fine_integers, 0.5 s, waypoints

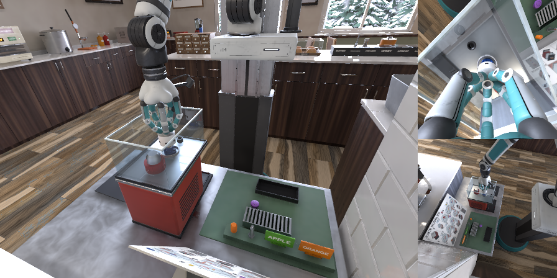R 537 -123 300, 0 0 -100, 100 0 0, 16, tips 0 -16 146, 15 -5 146, 10 13 146, -10 13 146, -15 -5 145. Base. Camera 976 197 576, -79 -32 -53, -35 93 -4
53713,-12287,29956,-22177,-22206,30,1619,0,-1563,14627,1539,-468,14589,988,1314,14629,-958,1308,14615,-1476,-495,14547,0,0,0

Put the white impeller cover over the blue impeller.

53686,-12148,29519,-22219,-22239,33,144,0,-269,13895,-146,-55,13522,-312,-86,13529,342,8,13615,-81,-75,13741,0,-15,0
